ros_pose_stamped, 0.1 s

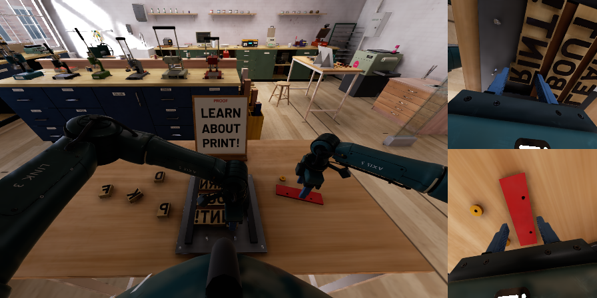R 457 -299 46, 0 0 -100, -97 26 0, 59. L 347 -26 41, 0 0 -100, 100 1 0, 55. Base. Head 0 40. Camera 114 0 530, 77 0 -64, 0 -100 0
right_pose: {position: {x: 0.4571, y: -0.2988, z: 0.0456}, orientation: {x: 0.608, y: -0.794, z: -0.001, w: 0.002}}
right_gripper: {position: 0.0588}
left_pose: {position: {x: 0.3469, y: -0.0262, z: 0.0406}, orientation: {x: -0.703, y: -0.711, z: 0.000, w: 0.000}}
left_gripper: {position: 0.0552}
base: {forward: 0.0000, left: 0.0000, turn_left: 0.000}
head: {pan: 0.000, tilt: 0.700}

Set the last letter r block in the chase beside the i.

right_pose: {position: {x: 0.4572, y: -0.2986, z: 0.0454}, orientation: {x: 0.607, y: -0.794, z: -0.001, w: 0.002}}
left_pose: {position: {x: 0.3534, y: -0.0263, z: 0.0401}, orientation: {x: -0.703, y: -0.711, z: 0.000, w: 0.000}}
base: {forward: -0.0002, left: 0.0002, turn_left: 0.000}
